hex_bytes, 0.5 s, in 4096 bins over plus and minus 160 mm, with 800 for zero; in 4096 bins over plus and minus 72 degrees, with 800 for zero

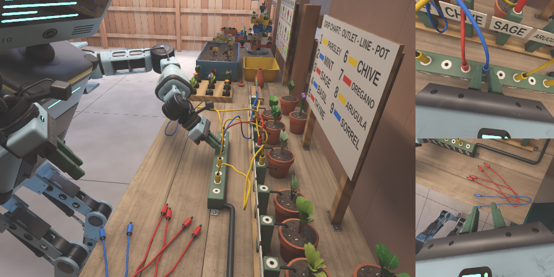R -243 305 409, 41 89 20, 46 -1 -89, 27. L 49 506 809, 72 69 -9, -12 0 -99, 13. Base. Camera 1370, 1 50 86, 100 -2 0

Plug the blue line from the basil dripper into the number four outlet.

800800800800800800C048007F77FC8017FB800C1B800800800
